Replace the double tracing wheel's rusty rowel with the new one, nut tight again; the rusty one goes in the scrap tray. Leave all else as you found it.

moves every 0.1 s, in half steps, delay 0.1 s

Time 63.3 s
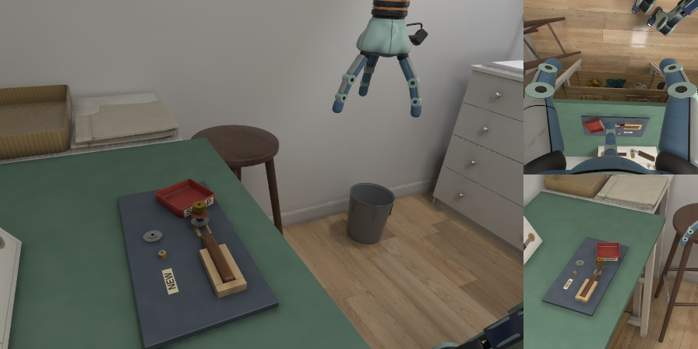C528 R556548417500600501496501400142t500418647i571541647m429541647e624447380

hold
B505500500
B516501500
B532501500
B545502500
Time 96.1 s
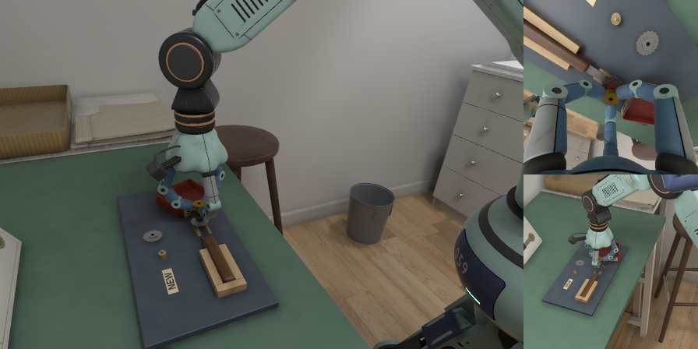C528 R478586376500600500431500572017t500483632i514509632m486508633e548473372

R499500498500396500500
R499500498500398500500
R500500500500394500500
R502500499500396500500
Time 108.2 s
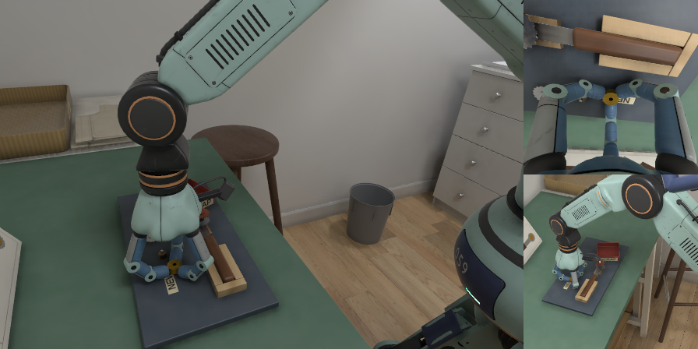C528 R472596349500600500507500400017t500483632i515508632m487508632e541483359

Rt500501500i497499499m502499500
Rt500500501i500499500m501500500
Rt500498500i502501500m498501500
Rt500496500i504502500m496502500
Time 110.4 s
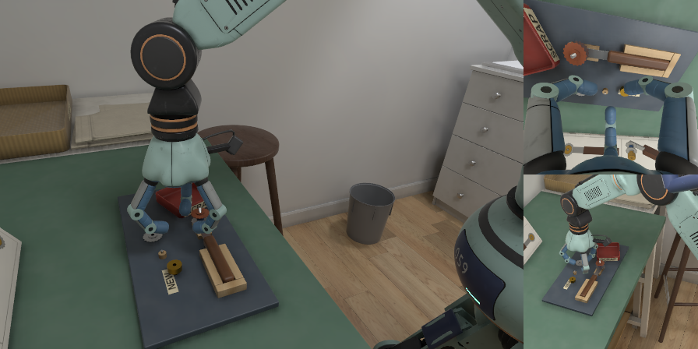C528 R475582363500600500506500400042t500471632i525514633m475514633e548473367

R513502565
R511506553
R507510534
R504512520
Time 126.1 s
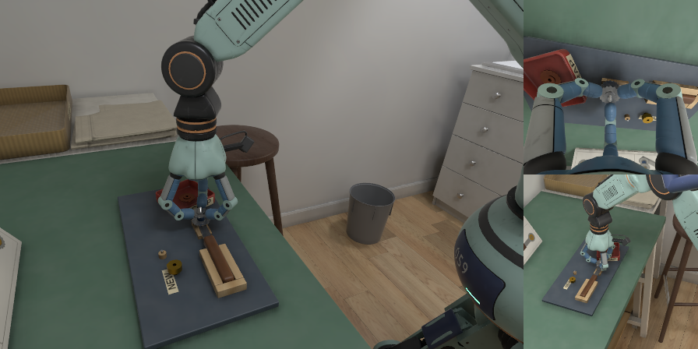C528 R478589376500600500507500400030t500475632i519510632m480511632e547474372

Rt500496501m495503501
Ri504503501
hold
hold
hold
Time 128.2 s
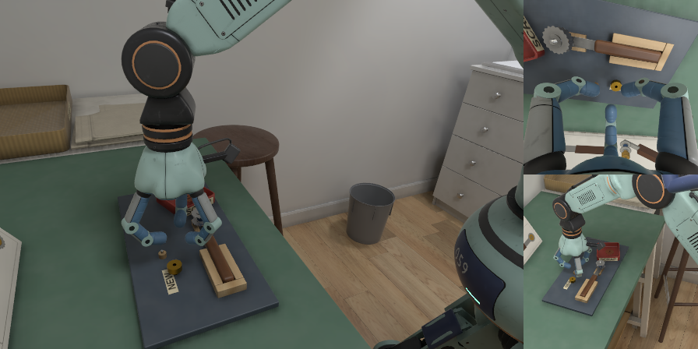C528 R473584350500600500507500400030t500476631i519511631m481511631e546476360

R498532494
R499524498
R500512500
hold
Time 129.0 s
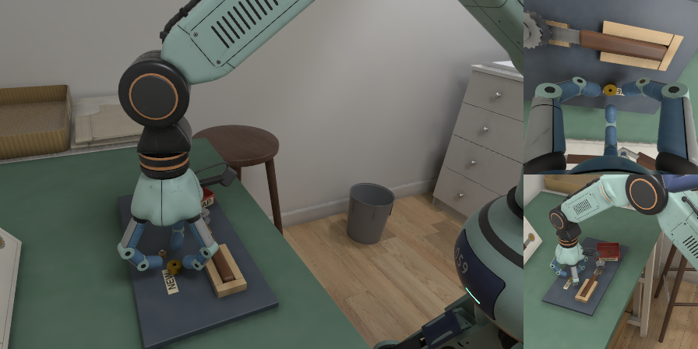C528 R473592349500600500507500400034t500476632i522513633m478513632e543480359

R498522501
R500514500
hold
hold
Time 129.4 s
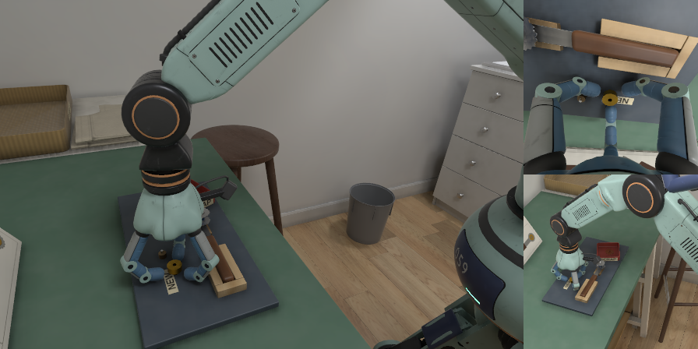C528 R473596349500600500507500400034t500476632i522513633m478513632e542482359

Rt500505500i495497500m505497500
Ri491495500m509494500
Ri491495500
Rt500503500i495497500m504497500
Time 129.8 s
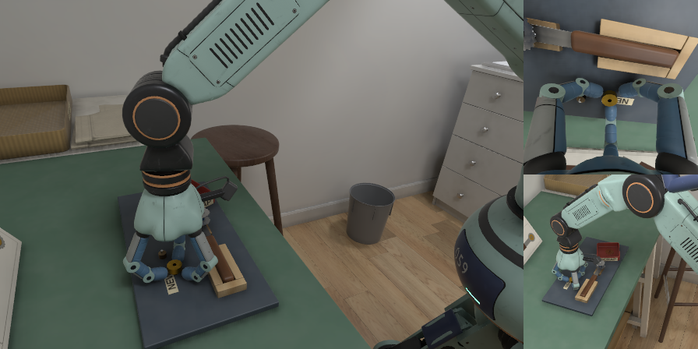C528 R473595349500600500507500400021t500480632i515509633m485508633e542482359

Rt500503500i497498500m503499500
Rt500499500i498499499m502499499
Rt500500498i496497497m505498497
Rt500501498i495497496m505497496
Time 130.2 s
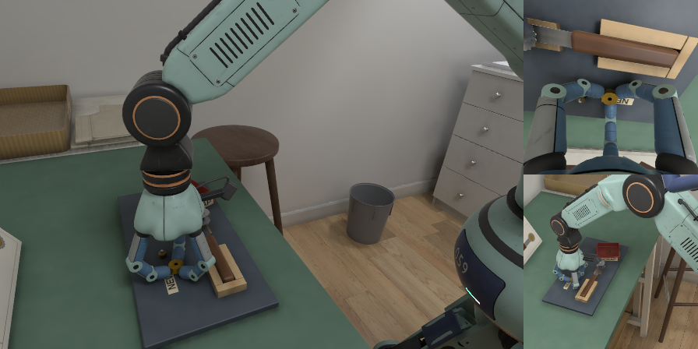C528 R473595349500600500507500400018t500480632i513507632m487508632e542482359

Rt500504498i494497497m506497497
Ri496498498m504497498
hold
hold
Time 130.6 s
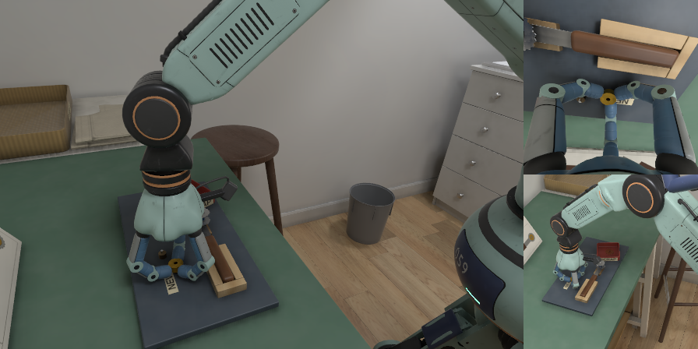C528 R473595349500600500507500400016t500480632i512507632m487507632e542482359

R500494500
R500488500
R500482500
R500482500
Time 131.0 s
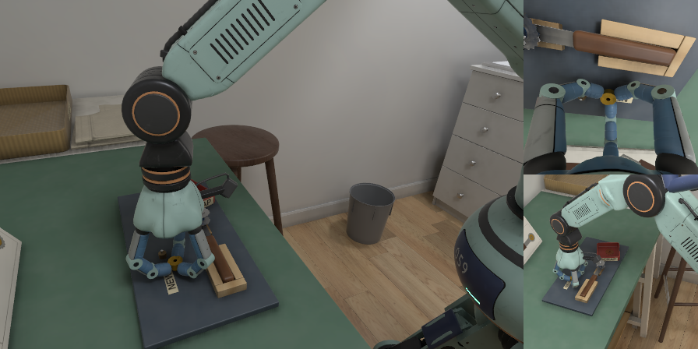C528 R473593349500600500507500400016t500480632i512507632m487507632e543481359

R500488500
hold
hold
Ri497497498m503496497
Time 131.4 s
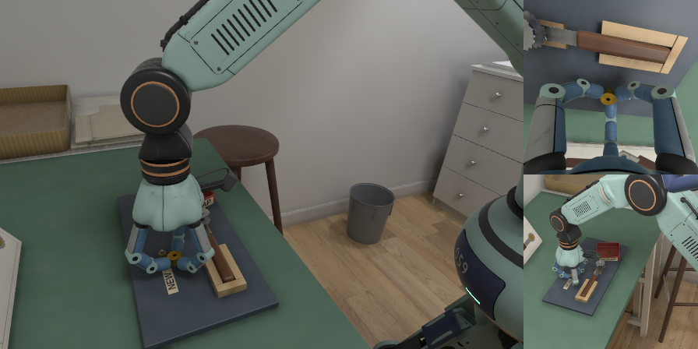C528 R473592349500600500507500400016t500480632i512507632m487507632e543480359

R500498500
R500488500
R500474500500498500500
R501460502500488500500
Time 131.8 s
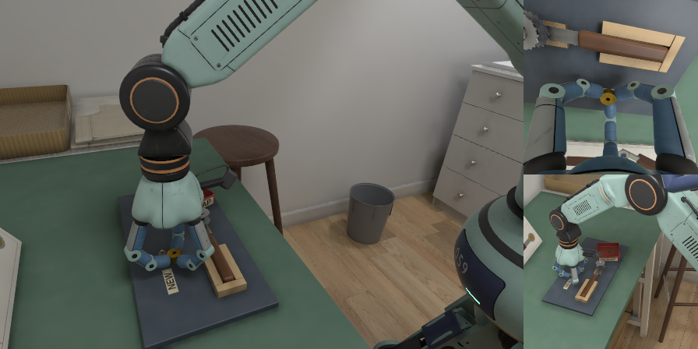C528 R473588349500600500509500400016t500480632i512507632m487507632e544478360

R501452504500476500500
R503456516500462500500
R506470532499450498500
R510484551500434500500i498497499m503496498
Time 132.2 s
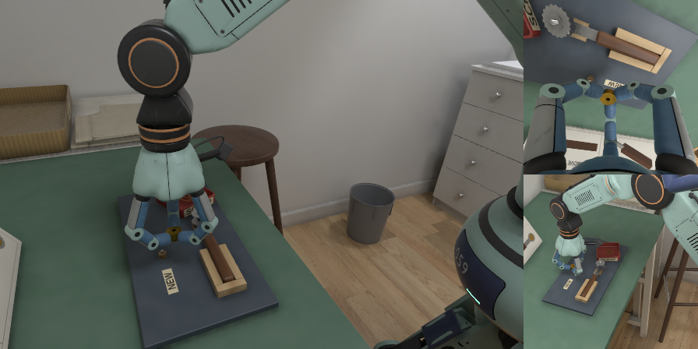C528 R474580354500600500540500408016t500480632i512507632m487507632e547474362

R515494567500422500500
R518498574500416500500
R515500573502416499500
R514500563503426501500
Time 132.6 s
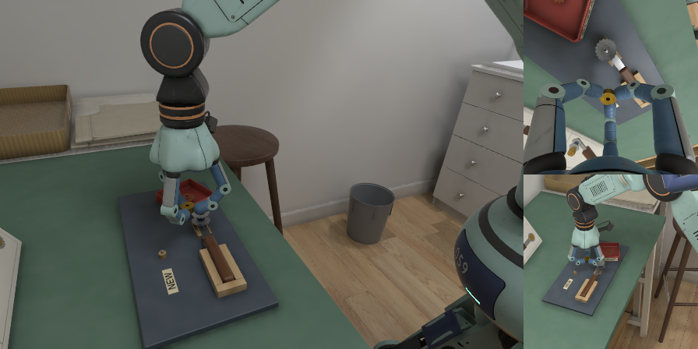C528 R477580369500600500585500448016t500480632i512507633m487506632e550471368

R512500551501440502500
R509500535500458500500
R506500523500472500500
R502500512502486499500
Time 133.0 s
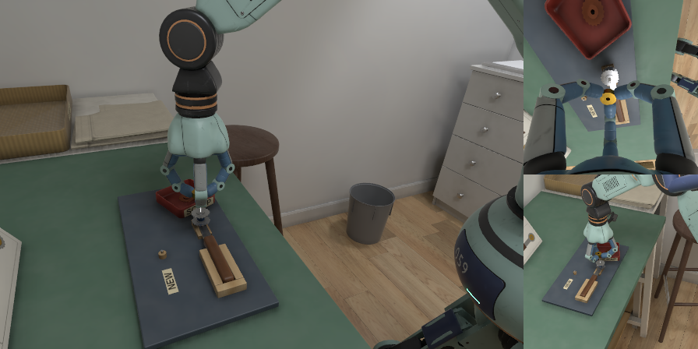C528 R479579376500600500596500474016t500480632i512507633m487506632e551469372

hold
hold
R499500498500500500500
R500502500
R500510500
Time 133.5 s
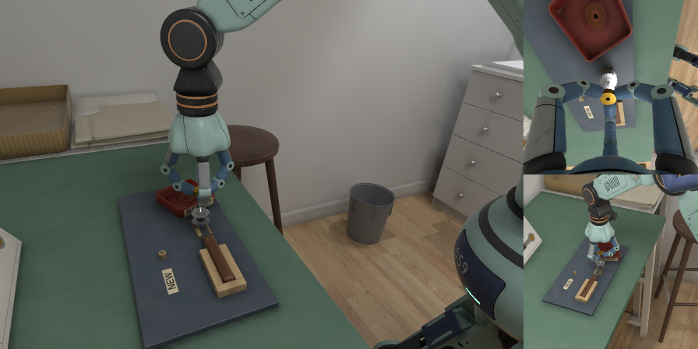C528 R479580376500600501597500475016t500480632i512507633m487506632e551470372

R500518500
R500520500
R498518501
R498512501
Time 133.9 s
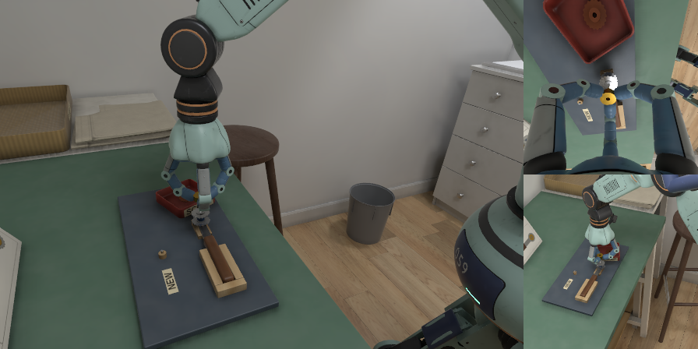C528 R479584376500600501597500475016t500480632i512507633m487506632e549472372

R500506500
R502504499
R500506500
R500508500
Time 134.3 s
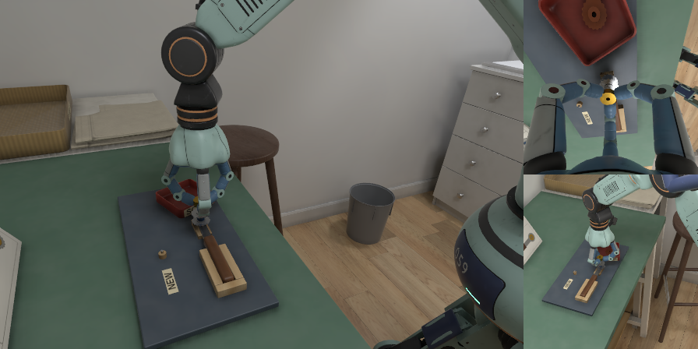C528 R479585376500600501597500475016t500480632i512507633m487506632e549472372

R500510500
hold
R500502500
hold
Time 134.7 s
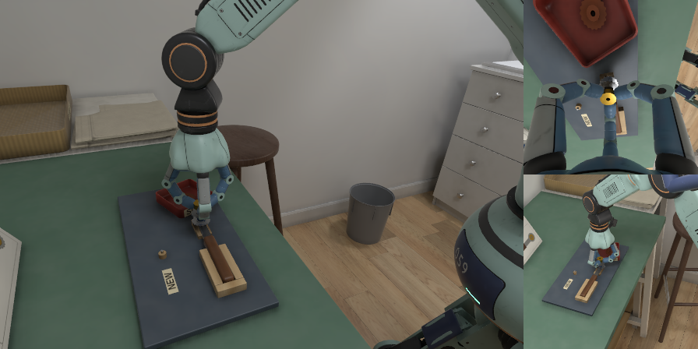C528 R479586376500600501597500475016t500480632i512507633m487506632e548473372

hold
R496502499498514501500
R494502500498536501500
R494502500500566500500
R496502501502594499500
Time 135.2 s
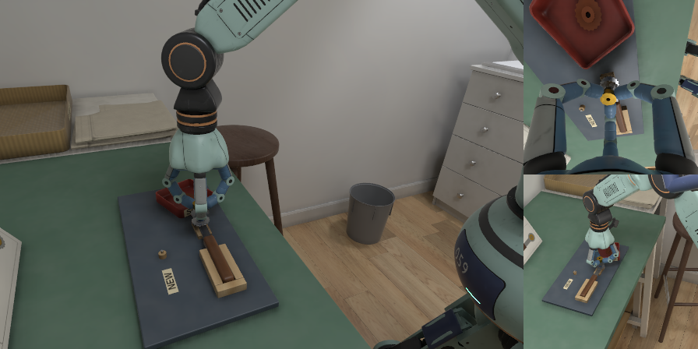C528 R478586376500600500587500450016t500481632i512507633m487507632e548473372

R496502501500608500500
R497502503500610500500
R499502503499610498500
R500502500499612498500
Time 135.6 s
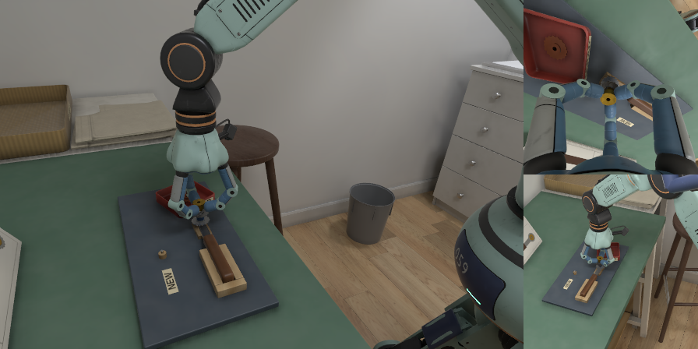C528 R478586376500600500533500405016t500480632i512507632m487507632e548473372

R500502500500608500500
R501502502500608500500
R501502502499610498500
R501502502499608498500
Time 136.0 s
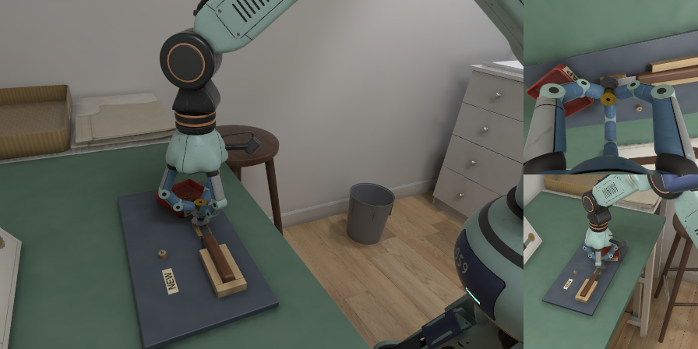C528 R478586376500600500453500412016t500480632i512507632m487507632e548473372

R501502502500610500500
R500502500500610500500
R502502499499610498500
R502502499499612498500
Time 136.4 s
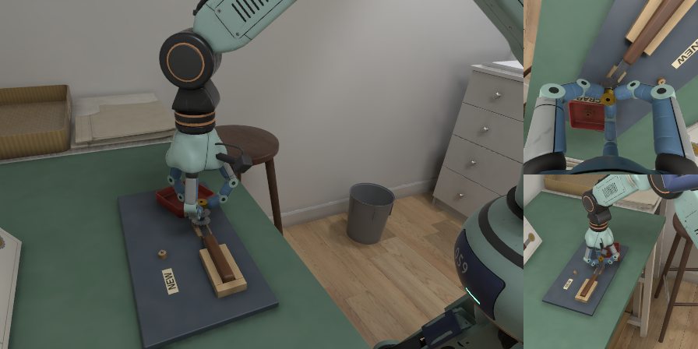C528 R478586376500600500404500473016t500480632i512507632m487507632e548473372

R502502499500612500500
R501502497500608500500
R501500497500612500500t500504497i499497498m504497498
R501502497500610500500
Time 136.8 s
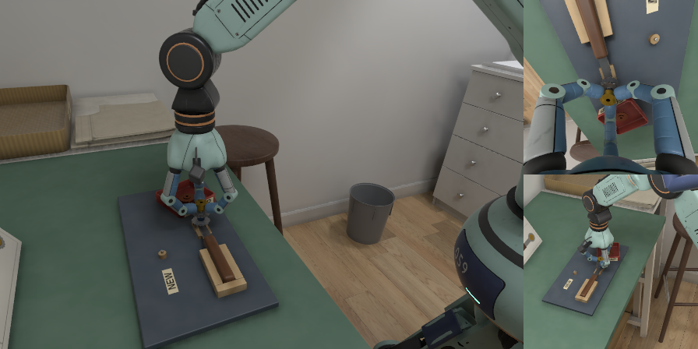C528 R478586376500600500421500561016t500481632i512507632m486507633e548473372

R501502497500610500500
R501500497499610498500
R501500496499610498500
R501500496500608500500
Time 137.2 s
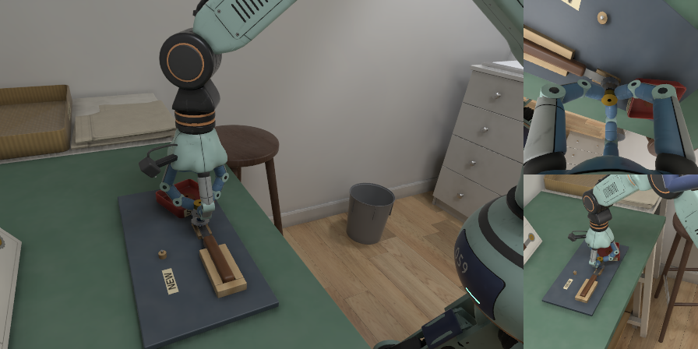C528 R478586376500600500481500598017t500482631i513507632m487509632e548474372

R501500496500610500500
R501500497500610500500
R501500497500610500500
R499500498502608499500t500502499i496497498m502494498
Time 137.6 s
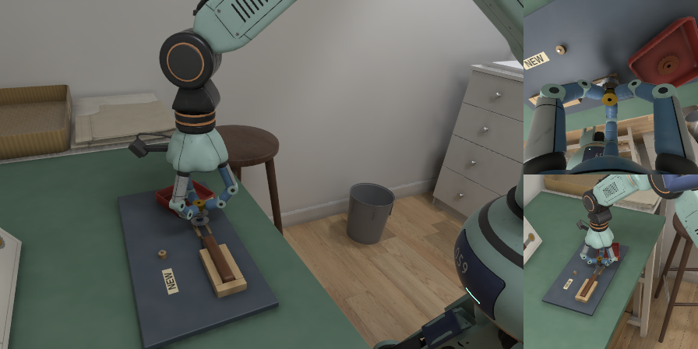C528 R478586376500600500567500575017t500481631i514507632m488508632e548473372

R499500498502610499500
R499500498500602500500
R499500498500566500500
hold
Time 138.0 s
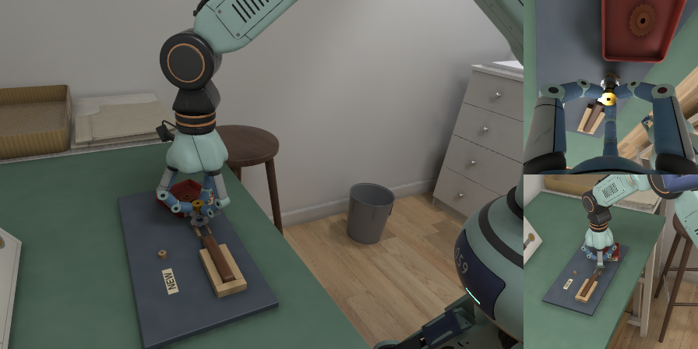C528 R478586376500600500598500519017t500480632i513506632m487507632e548473372

hold
hold
R498498501500500500500t500502499i498499499m502498499
R498498501500492500500t500500499i499500500m501500500
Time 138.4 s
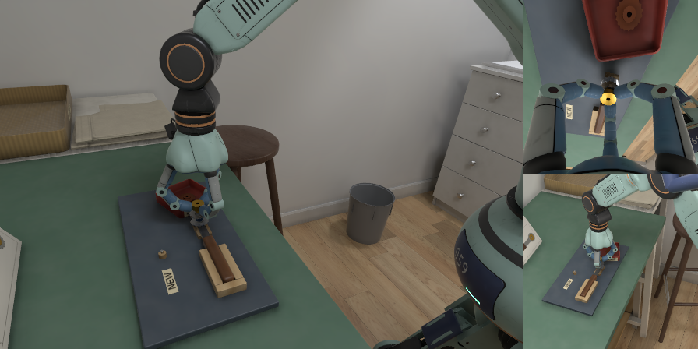C528 R478586376500600500599500514017t500480632i513506632m487507632e548473372

R500498500500454500500t500498500i502501500m498501500
R500498500500412500500t500496500i504502500m496502500
R500500500500394500500t500494501i508504500m492505500
R500500500500392500500i508505499
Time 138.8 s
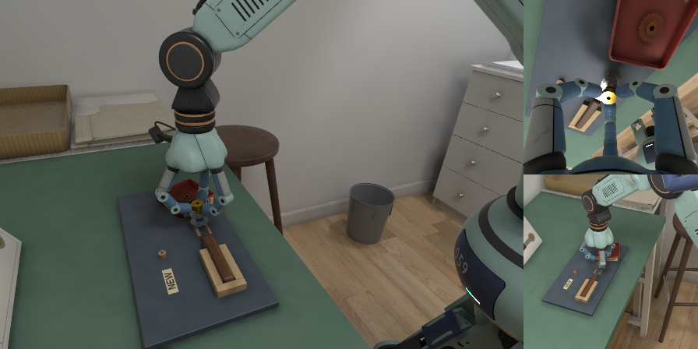C528 R478586376500600500577500564025t500476632i517509633m483509632e548473372

R500500500500390500500t500500501i505503500m496503500
R500500500498388501500t500502500i501502500
R500500500498388501500
R501500502500388500500i499500500
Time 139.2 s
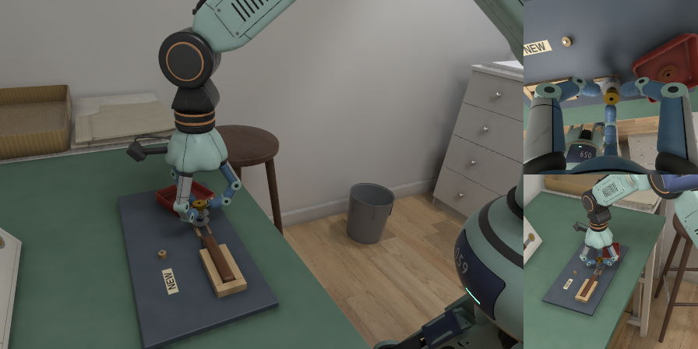C528 R478586376500600500505500600032t500476633i521512632m479512633e548473372

R500500500501390502500
R500500500500388500500
R500500500500390500500
R500502500500392500500
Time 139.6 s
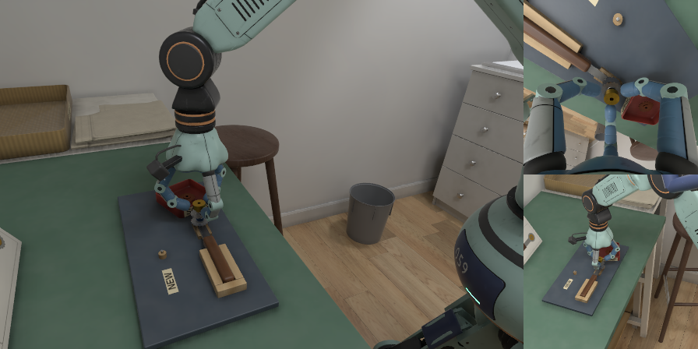C528 R478586376500600500423500564032t500476632i521512632m479512633e548473372

R500500500500390500500
R500500500500388500500
R500500500500390500500
R500500500500388500500
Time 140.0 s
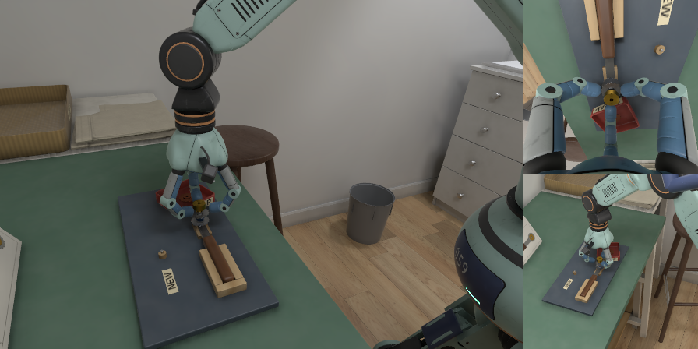C528 R478586376500600500401500485032t500476632i521512632m479512633e548473372

R500500500500390500500
R500500500500390500500
R500500500500392500500
R500500500500390500500
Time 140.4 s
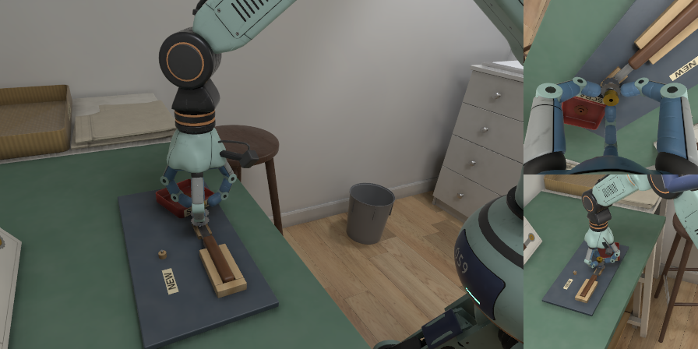C528 R478586376500600500444500417032t500476632i521512632m479512633e548473372

R500500500500392500500
R500500500500388500500
R500500500500388500500
R500500500499390503500
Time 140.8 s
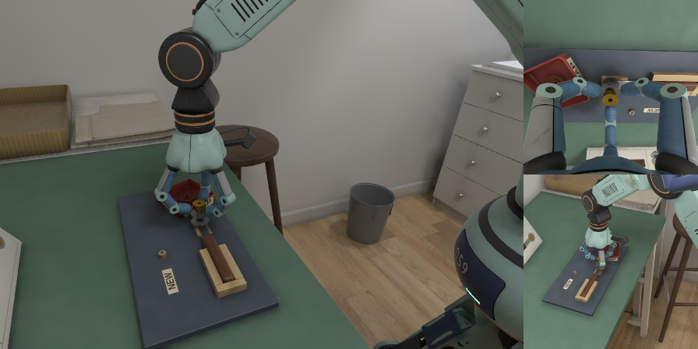C528 R478586376500600500524500403032t500476632i521512632m479512633e548473372

R500500500499388503500
R500500500500388500500
R500500500502388499500
R500500500501396502500
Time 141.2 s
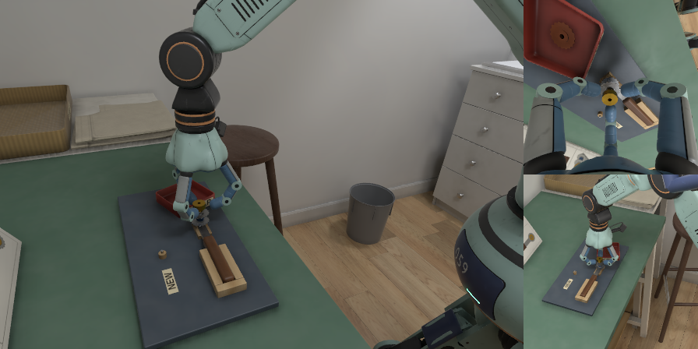C528 R478586376500600500588500452032t500476632i521512632m479512633e548473372

R500500500500436500500
R500500500500476500500
hold
Rt500505500i496498500m504498500
